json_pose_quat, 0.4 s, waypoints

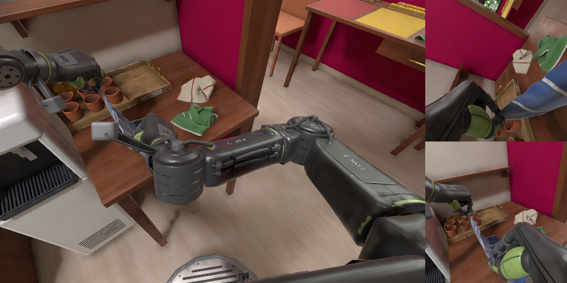R 391 127 185, 29 67 -68, 95 -30 11, 0, tips 16 40 124, 17 51 125, 6 45 63, -10 43 56, -22 42 51. L 588 245 199, 46 13 -88, -62 75 -21, 0, tips 17 -40 124, 17 -54 125, 7 -45 63, -10 -43 56, -22 -42 51. Base. Head -8 52. Camera 97 -8 535, 61 -9 -79, -14 -99 0
{"right": {"position": [0.391, 0.127, 0.185], "rotation": [0.192, -0.727, -0.559, -0.349], "gripper": 0.000, "thumb": [0.016, 0.040, 0.124], "index": [0.017, 0.051, 0.125], "middle": [0.006, 0.045, 0.063], "ring": [-0.010, 0.043, 0.056], "little": [-0.022, 0.042, 0.051]}, "left": {"position": [0.588, 0.245, 0.199], "rotation": [0.244, -0.350, 0.904, -0.020], "gripper": 0.000, "thumb": [0.017, -0.040, 0.124], "index": [0.017, -0.054, 0.125], "middle": [0.007, -0.045, 0.063], "ring": [-0.010, -0.043, 0.056], "little": [-0.022, -0.042, 0.051]}, "base": [0.000, 0.000, 0.000], "head": [-0.140, 0.908]}

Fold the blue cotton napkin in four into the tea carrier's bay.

{"right": {"position": [0.376, 0.155, 0.155], "rotation": [0.182, -0.727, -0.563, -0.347], "thumb": [0.016, 0.052, 0.119], "index": [0.019, 0.040, 0.120], "ring": [-0.011, 0.042, 0.056]}, "left": {"position": [0.572, 0.272, 0.169], "rotation": [0.246, -0.351, 0.903, -0.031], "thumb": [0.017, -0.052, 0.120], "index": [0.018, -0.043, 0.121], "little": [-0.021, -0.041, 0.052]}, "head": [-0.142, 0.907]}
